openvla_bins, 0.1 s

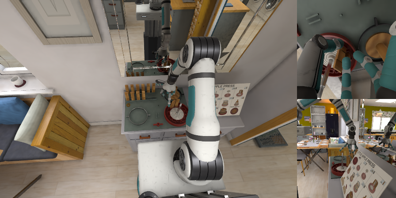R 147 -39 1028, -9 56 82, 93 -25 28, 28, tips 0 -22 147, 111 -36 130, 13 18 146, -13 18 147, -113 -37 129. Base. Camera 1017, 0 -55 -83

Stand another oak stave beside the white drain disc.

123 127 129 132 108 97 45 128 128 128 128 128 128 128 128 128 128 128 128 128 128 128 128 128 128
